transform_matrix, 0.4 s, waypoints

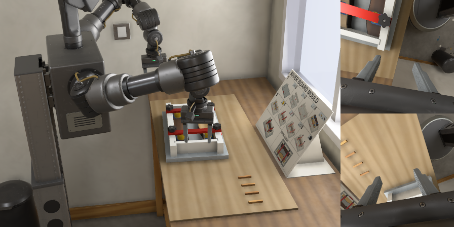R 422 -256 1079, 0 1 -100, -93 37 0, 70. L 400 289 1086, 0 0 -100, -99 17 0, 70. Base. Camera -14 -1609 1904, 22 86 -45, 96 -26 -4
right matrix: -0.371 -0.929 0.004 0.422 -0.929 0.371 0.008 -0.256 -0.009 -0.001 -1.000 1.079; gripper: 0.070
left matrix: -0.168 -0.986 -0.002 0.400 -0.986 0.168 0.000 0.289 0.000 0.002 -1.000 1.086; gripper: 0.070
base: 0.000 0.000 0.000

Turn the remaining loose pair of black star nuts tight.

right matrix: -0.371 -0.929 -0.001 0.398 -0.929 0.371 0.002 -0.292 -0.001 0.002 -1.000 1.086
left matrix: -0.168 -0.986 -0.002 0.400 -0.986 0.168 0.001 0.289 -0.001 0.002 -1.000 1.085
